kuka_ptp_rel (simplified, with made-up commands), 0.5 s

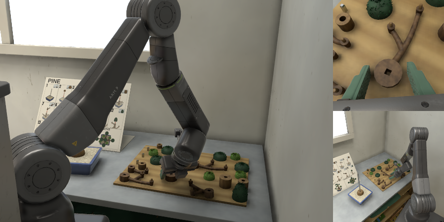R joints 49 51 94 68 42 54, 456 -276 29, 61 25 -75, 37 -93 0, 56. Torso joints 465. Base. Camera -518 -308 555, 95 5 -29, 6 -100 2

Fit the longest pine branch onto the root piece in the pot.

PTP_REL {A1 0.02, A2 0.02, A3 -0.07, A4 -0.13, A5 0.11, A6 0.13}
GRIP(34.9)
